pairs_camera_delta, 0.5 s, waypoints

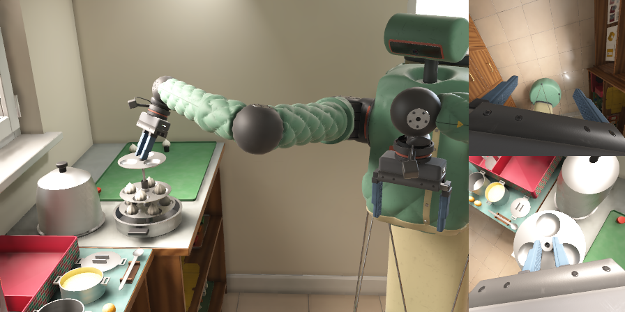R -281 -5 1694, -37 93 4, -59 -27 76, 23. L 331 116 1061, 5 93 36, -84 -16 52, 110. Base. Camera 830, -5 -93 -36

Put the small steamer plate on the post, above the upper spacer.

R: position x=+3 y=+40 z=+15 grip=-22 | L: position x=+0 y=+0 z=+0 | base forward=+0 left=+0 turn_left=+0.0
